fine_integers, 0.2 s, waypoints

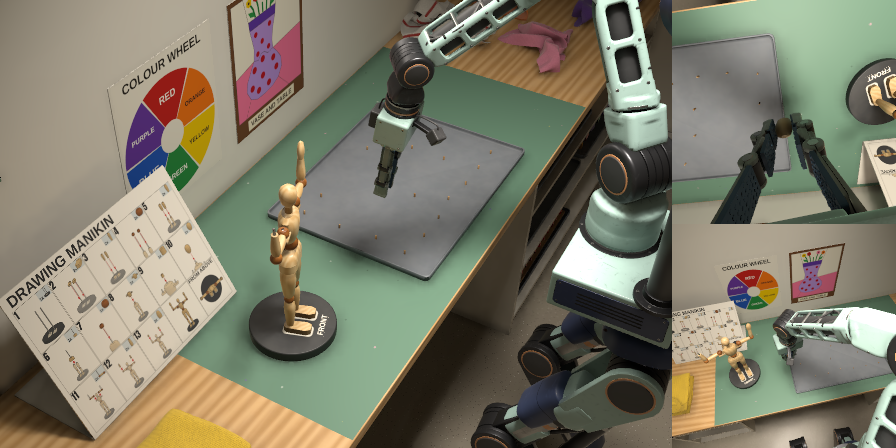R 464 101 225, 15 0 -99, -14 99 -3, 20. Base. Camera -173 1364 1339, 38 -65 -65, -86 -51 0
46393,10143,22492,-2097,29858,-225,2045,0,0,0

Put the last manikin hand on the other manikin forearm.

45535,15688,25789,-2632,29847,-225,0,0,4,0
